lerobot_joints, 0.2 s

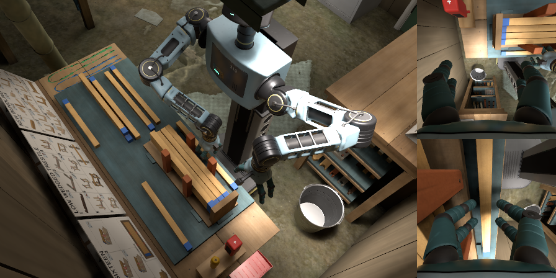R joints 78 -4 -109 101 74 -75 -70, 268 96 78, 0 0 -100, -100 2 0, 33, tips 19 -25 131, 19 25 131, -19 25 131, -19 -25 131. L joints 27 115 -9 123 -61 93 -67, 332 381 372, 0 0 -100, -5 -100 0, 112, tips 19 66 131, 19 -66 131, -19 -66 131, -19 66 131. Torso joints 802. Base. Camera 764 591 1414, -35 -35 -87, -77 64 5
{"right_j1.pos": 77.7, "right_j2.pos": -3.7, "right_j3.pos": -108.6, "right_j4.pos": 100.9, "right_j5.pos": 74.0, "right_j6.pos": -75.3, "right_j7.pos": -70.2, "right_grip.pos": 30, "right_thumb_x.pos": 18.9, "right_thumb_y.pos": -24.8, "right_thumb_z.pos": 131.2, "right_index_x.pos": 18.6, "right_index_y.pos": 24.7, "right_index_z.pos": 130.9, "right_middle_x.pos": -18.6, "right_middle_y.pos": 24.6, "right_middle_z.pos": 131.2, "right_ring_x.pos": -18.6, "right_ring_y.pos": -24.6, "right_ring_z.pos": 130.9, "left_j1.pos": 26.8, "left_j2.pos": 114.7, "left_j3.pos": -9.4, "left_j4.pos": 122.6, "left_j5.pos": -61.3, "left_j6.pos": 93.5, "left_j7.pos": -67.5, "left_grip.pos": 100, "left_thumb_x.pos": 18.6, "left_thumb_y.pos": 66.1, "left_thumb_z.pos": 131.1, "left_index_x.pos": 18.6, "left_index_y.pos": -66.0, "left_index_z.pos": 131.1, "left_middle_x.pos": -18.6, "left_middle_y.pos": -66.0, "left_middle_z.pos": 131.1, "left_ring_x.pos": -18.6, "left_ring_y.pos": 66.1, "left_ring_z.pos": 131.0, "t1.pos": 801.8, "forward.pos": 0.0, "left.pos": 0.0, "turn_left.pos": 0.0}

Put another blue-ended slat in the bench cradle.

{"right_j1.pos": 76.7, "right_j2.pos": -4.5, "right_j3.pos": -110.8, "right_j4.pos": 99.0, "right_j5.pos": 73.0, "right_j6.pos": -73.2, "right_j7.pos": -70.5, "right_grip.pos": 30, "right_thumb_x.pos": 18.9, "right_thumb_y.pos": -24.9, "right_thumb_z.pos": 131.2, "right_index_x.pos": 18.6, "right_index_y.pos": 24.3, "right_index_z.pos": 130.8, "right_middle_x.pos": -18.6, "right_middle_y.pos": 24.3, "right_middle_z.pos": 131.1, "right_ring_x.pos": -18.6, "right_ring_y.pos": -24.2, "right_ring_z.pos": 130.8, "left_j1.pos": 27.0, "left_j2.pos": 114.6, "left_j3.pos": -9.9, "left_j4.pos": 122.8, "left_j5.pos": -61.5, "left_j6.pos": 93.2, "left_j7.pos": -67.4, "left_grip.pos": 100, "left_thumb_x.pos": 18.6, "left_thumb_y.pos": 66.0, "left_thumb_z.pos": 131.1, "left_index_x.pos": 18.6, "left_index_y.pos": -66.1, "left_index_z.pos": 131.0, "left_middle_x.pos": -18.6, "left_middle_y.pos": -66.1, "left_middle_z.pos": 131.0, "left_ring_x.pos": -18.6, "left_ring_y.pos": 66.0, "left_ring_z.pos": 131.1, "t1.pos": 804.0, "forward.pos": 0.0, "left.pos": 0.1, "turn_left.pos": 0.0}
